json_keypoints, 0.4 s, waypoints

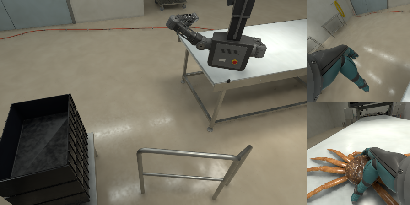R 797 -126 881, 58 27 -77, 44 -90 2, 96, tips 5 -25 115, 22 124 112, 4 126 114, -14 126 110. L 397 476 1131, 10 -4 -99, 6 -100 4, 96, tips 15 12 123, 21 -106 124, 4 -106 125, -13 -107 122. Base. Camera -1698 213 2171, 67 19 -71, 28 -96 0
{"right": {"points": [727.3, -158.4, 973.3, 771.5, -73.8, 880.4, 822.6, -177.9, 882.2], "thumb": [4.7, -24.7, 115.2], "index": [22.3, 124.0, 112.3], "middle": [3.5, 125.9, 114.3], "ring": [-13.9, 125.9, 109.9]}, "left": {"points": [386.1, 480.4, 1250.7, 401.0, 418.3, 1133.7, 393.9, 534.0, 1128.9], "thumb": [15.0, 12.0, 123.1], "index": [21.1, -105.7, 124.2], "middle": [4.0, -106.2, 125.3], "ring": [-12.6, -106.9, 121.6]}, "base": [0.0, 0.0, 0.000]}

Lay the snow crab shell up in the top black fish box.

{"right": {"points": [727.3, -157.7, 973.5, 776.3, -82.9, 880.7, 817.7, -167.2, 882.2], "thumb": [4.5, 28.9, 124.6], "index": [21.0, 109.9, 120.9], "middle": [4.3, 118.5, 122.5], "ring": [-12.9, 112.0, 119.7]}, "left": {"points": [386.1, 480.6, 1250.8, 401.0, 418.5, 1133.8, 393.9, 534.2, 1129.1]}, "base": [0.0, 0.1, 0.000]}
